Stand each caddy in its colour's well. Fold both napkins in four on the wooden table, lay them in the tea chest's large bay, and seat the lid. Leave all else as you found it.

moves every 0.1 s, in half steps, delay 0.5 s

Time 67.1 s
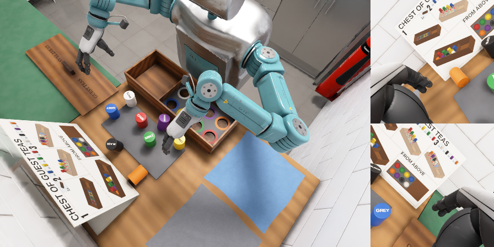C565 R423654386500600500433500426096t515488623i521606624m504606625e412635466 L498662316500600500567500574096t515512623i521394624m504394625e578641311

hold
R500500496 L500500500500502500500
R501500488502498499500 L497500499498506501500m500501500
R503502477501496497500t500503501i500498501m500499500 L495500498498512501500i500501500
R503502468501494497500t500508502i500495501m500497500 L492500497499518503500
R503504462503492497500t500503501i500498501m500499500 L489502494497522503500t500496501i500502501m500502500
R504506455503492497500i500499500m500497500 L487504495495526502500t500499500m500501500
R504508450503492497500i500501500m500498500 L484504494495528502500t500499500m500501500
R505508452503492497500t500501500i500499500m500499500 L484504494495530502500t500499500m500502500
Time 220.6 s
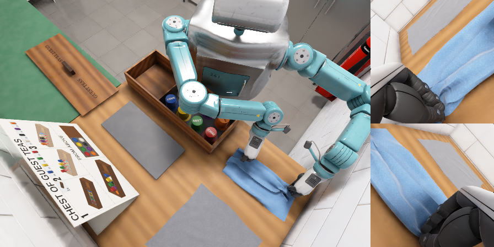C565 R569708314500600500451500413000t515540624i520552625m504550624e510655350 L609708283500600500563500578000t515459625i521450625m504451625e673661355

Rm499489494 L500506500t507465479
Rt505534481
hold
R499506498i497475487
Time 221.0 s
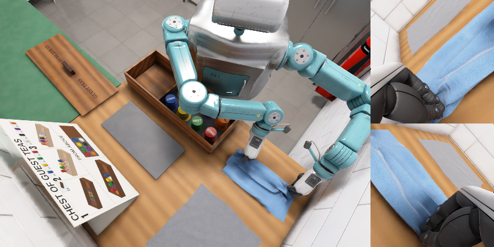C565 R569708314500600500451500413000t515541623i521552625m506551624e510655350 L609708283500600500563500577000t513453624i521451625m504452624e673661355

Rt506533481
L502508499
R500506500t506534481i497475486m503490495
hold
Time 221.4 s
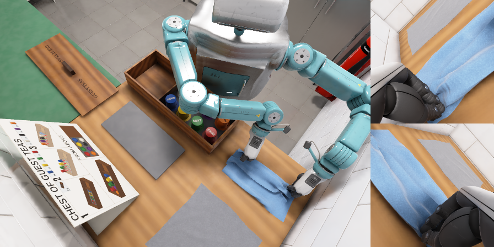C565 R569708314500600500451500413000t514543623i521551625m502549623e510655350 L609708283500600500563500578000t513453623i521452625m503452624e673661355

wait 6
R500502500 L503502501
R500496500 L503496501
R499488498 L500488500
R497478499 L499478498
R497472499 L497472499
R497472497 L497472497
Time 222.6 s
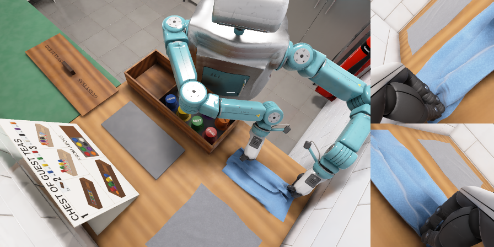C565 R569708314500600500451500413000t514543623i521550625m502548624e510655350 L609708283500600500563500577000t513453623i521452625m503452624e673661355

R497470497 L496470495
R497470497 L495470493t503498499i499501499m501499500
R494470496e493470499 L492470492
R493472494e491460500 L490472493t503494498i499505498m501501500
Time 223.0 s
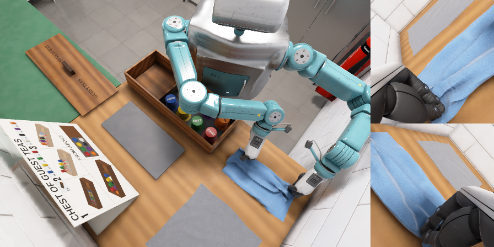C565 R569704314500600500451500413000t514543623i521550625m502548624e509653349 L609705283500600500563500578000t513453623i521452625m503452624e673661354

R491476495e491470500 L490476493t504479491i498515493m501506497
R493480494e496482500 L491482495t503482492i499513494m500505497
R494486496e496486500 L491486495t502491496i501507497m500501499
R497490497e498484501 L494490496t502496498i503504499m499500500
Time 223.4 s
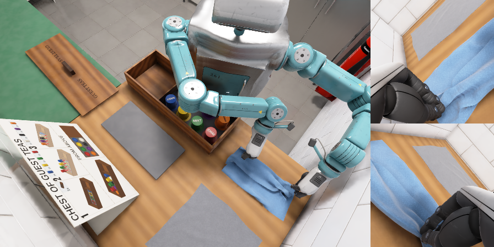C565 R568698313500600500451500413000t514543623i521550625m502548624e508649349 L608699282500600500563500578000t514455624i521449626m504451625e672660352

Lt501500499i500501500m499499501
hold
R500500500
hold
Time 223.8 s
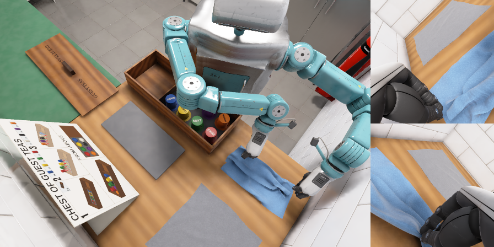C565 R567693312500600500451500413000t514543623i521550625m502548624e507644349 L606694281500600500563499577000t513455624i520449625m504451624e670660350

hold
L497500503t500500499i500499500m500498500
R500502500500498500500 L495500509t500504500i500497500m500497500
R500502500500494500500 L491502515t500510500i501488501m500491500
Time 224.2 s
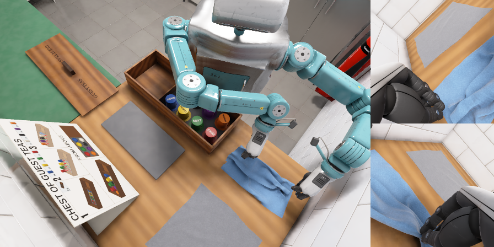C565 R566692312500600500451500413000t514543623i521550625m502548624e507642349 L606693280500600500563500577000t514457623i522449626m503450625e670660349

R500502500500494500500 L489504520t500506501i501495500m501495500
R499504498500494500500 L486508524498502501500t501509501i500492500m501492500
R500504500500492500500 L485510526t501504500i499498499m501496500
R500504500500490500500 L483510527t501507500i499494500m500493500
R500504500500492500500 L484510524t500502500i499498500m500497500
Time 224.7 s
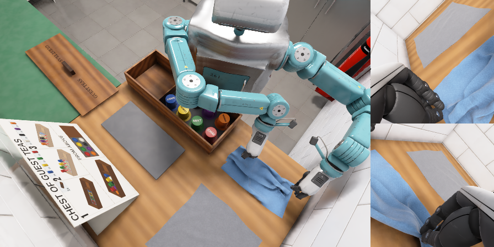C565 R566692312500600500453500412000t514543623i521550625m502548624e506642349 L605693282500600500563500578000t514461623i522445626m503446625e670660350

R500506500500492500500 L486512524t500504500i500496500m500496500
R500504500500492500500 L486514524
R500504500499492498500 L486516522t501501501i500499500
R500504500499492498500 L487518521
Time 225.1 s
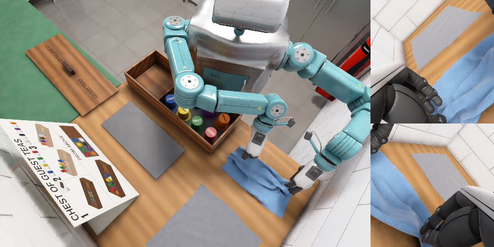C565 R566693312500600500458500409000t514543623i521550625m502548624e505643349 L602695287500600499564501577015t514468624i522438626m504439625e672660352

R500504500500492500500 L488518518
R500502500500494500500 L490516513
R500502500500496500500 L493512510
R500502500500496500500 L496508506
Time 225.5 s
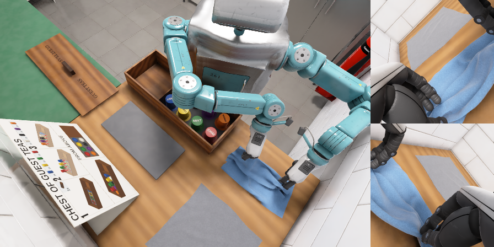C565 R566694312500600500463500407000t514543623i521550625m502549624e503643349 L599698292500600499564501577022t515472624i522435626m504435625e672660353

L499504503
hold
hold
L502510504502498499500
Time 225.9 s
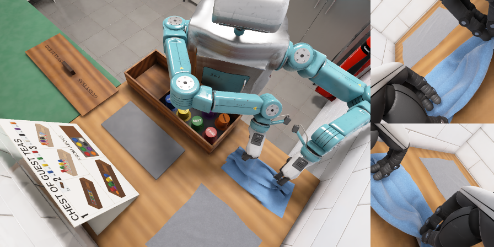C565 R566695312500600500468500405000t514543623i521550625m502549624e502644348 L597701295500600499564500577021t515471625i522435626m504435625e673661354

L502520505
L502526504
L501526502
L501516502
hold
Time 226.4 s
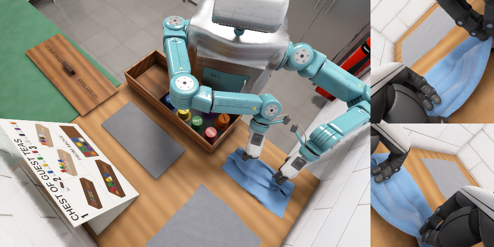C565 R566695312500600500469500405000t514543623i521550625m502549624e502644348 L596702296500600500564500577021t515471625i522435626m504435625e673661354

hold
hold
L500502500
hold
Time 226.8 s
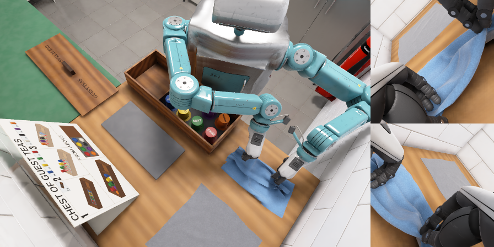C565 R566695312500600500469500405000t514543623i521550625m502549624e502644348 L597707297500600500563500577021t515471625i522435626m504435625e673662355

L500504500
L500504500
L500504500
L500504500
Lt500494500i500506500m500505500
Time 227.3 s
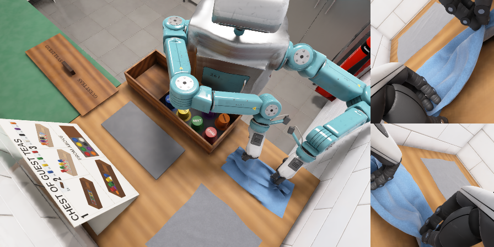C565 R566695312500600500469500405000t514543623i521550625m502549624e502644348 L597707297500600500563500577021t515471625i522435626m504435625e673662355

hold
L500502500t500494500i500507500m500505500
Lt500494499i500507499m500505500
Lt500494499i500507499m500505500
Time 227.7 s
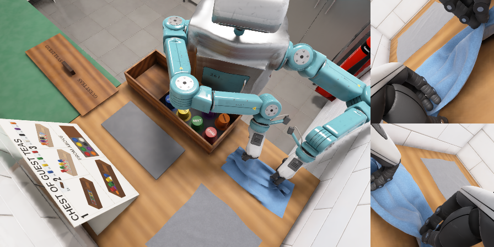C565 R566695312500600500469500405000t514543623i521550625m502549624e502644348 L597708297500600500563500577021t515471625i522435626m504435625e673662355

Lt500495500i500506500m500505500
L500502500i499505500m500505500
L500504500t500496500i499506499m500505500
Lt500493500i500507499m500505500
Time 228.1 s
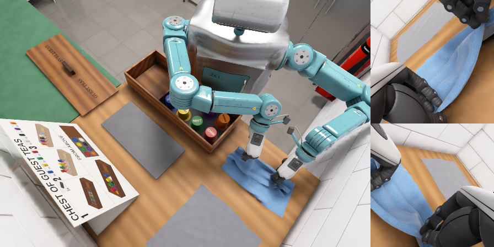C565 R566695312500600500469500405000t514543623i521550625m502549624e502644348 L597708297500600500563500578008t515465625i522443626m504441625e673662355

Lt500494500i500505499m500506500
Lt500496499i500503499m500504500
L500504500t501480493i498514495m501507497
Lt503466484i497523489m501511493
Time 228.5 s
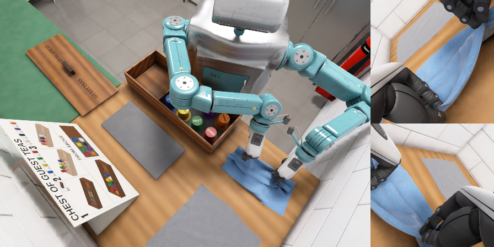C565 R566695312500600500469500405000t514543623i521550625m502549624e502644348 L597708297500600500563500577000t515462625i521447626m504447626e673662355

Lt505456475i495530484m501514491
hold
L502502499
Lt505459477
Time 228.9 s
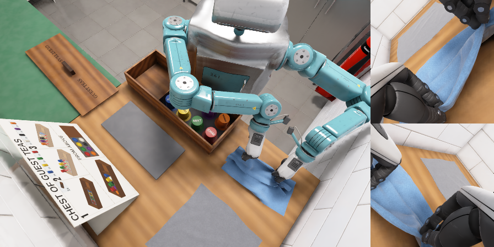C565 R566695312500600500469500405000t514543623i521550625m502549624e502644348 L597708297500600500563500577000t515462626i522448626m504450626e673662355

hold
hold
hold
L500494500
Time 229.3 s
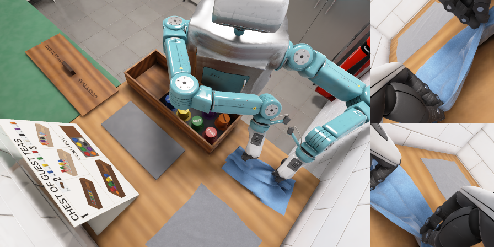C565 R566695312500600500469500405000t514543623i521550625m502549624e502644348 L597708297500600500563500577000t515458625i522448626m505451625e673662355

L500484500
L499474498
L499468498
L496464495
L493464494
L492466491
L491468489
